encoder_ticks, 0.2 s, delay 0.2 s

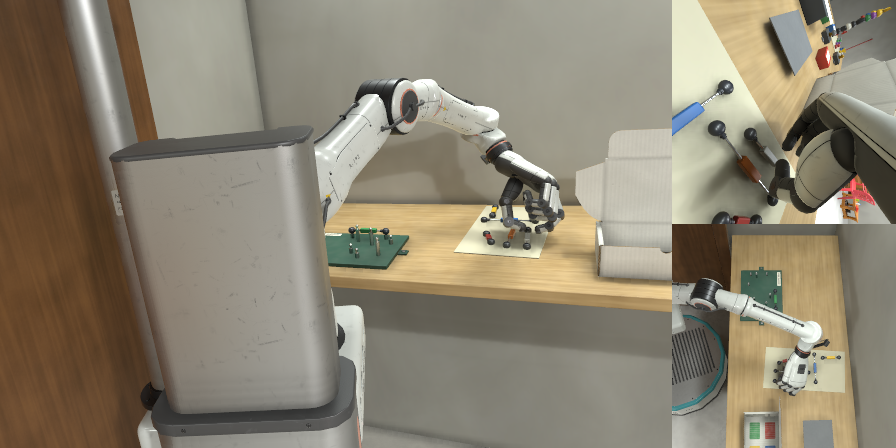R joints 34 59 51 -73 102 38, 528 -497 25, -44 18 -88, -26 -96 -6, 5, tips 24 47 154, 25 87 157, 9 62 105, -14 57 94, -30 55 85. Torso joints 520. Camera -706 -171 496, 94 10 -31, 7 -99 -11
2439,2721,2627,1223,3210,2480,5,24,47,154,25,87,157,9,62,105,-14,57,94,-30,55,85,520

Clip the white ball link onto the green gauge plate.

2437,2717,2633,1222,3208,2483,5,24,47,154,25,86,156,9,62,105,-14,57,94,-30,55,84,520
